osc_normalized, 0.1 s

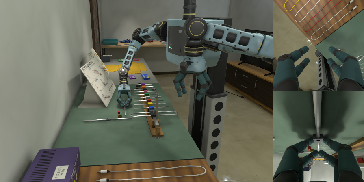R 332 -251 26, 18 62 -76, -96 28 0, 19, tips 18 -18 130, 19 17 131, -19 7 127, -19 -7 127. L 295 408 313, -2 1 -100, 56 -83 -2, 50, tips 19 33 131, 19 -33 131, -19 -33 131, -19 33 131. Base. Camera 734 1026 579, -34 -88 -33, -93 36 -1

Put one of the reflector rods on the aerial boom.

[0.000, 0.000, 0.000, 0.000, 0.000, 0.000, 0.95, 0.000, 0.020, -0.013, 0.000, -0.031, -0.025, 0.000, -0.030, -0.016, 0.000, 0.033, -0.016, 0.000, 0.000, 0.000, 0.000, 0.000, 0.000, 0.11, 0.000, 0.000, 0.000, 0.000, 0.000, 0.000, 0.000, 0.000, 0.000, 0.000, 0.000, 0.000, 0.000, 0.000, 0.000]
